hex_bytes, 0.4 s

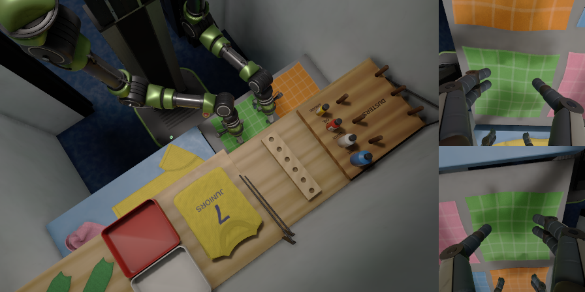R 57 1301 306, 0 100 0, -57 0 82, 69, tips 0 -44 145, 12 42 146, -12 42 146. L 193 1301 400, 0 100 0, 52 0 -85, 69, tips 0 44 146, 12 -43 146, -12 -43 146. Base. Camera 1376, 0 98 19, 100 0 0

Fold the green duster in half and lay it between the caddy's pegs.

81580CA9D7F980681C7408008008008008008008008008007D5811A9E800800800727800800800800800800800800800800800800
